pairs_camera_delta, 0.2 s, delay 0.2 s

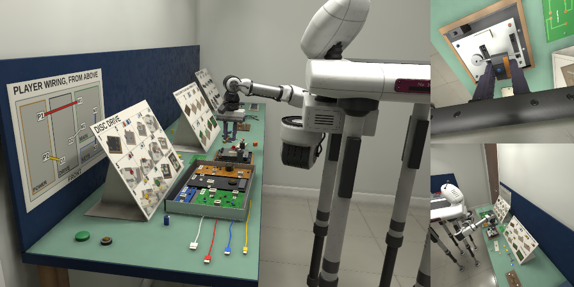R 61 -25 1413, -3 95 30, -96 -11 25, 25. Base. Camera 1312, 2 -95 -30

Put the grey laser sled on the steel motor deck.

position x=-3 y=+30 z=+2 rotation rx=+0.0 ry=-6.0 rz=-2.3 grip=-24 | base forward=+0 left=+0 turn_left=+0.0
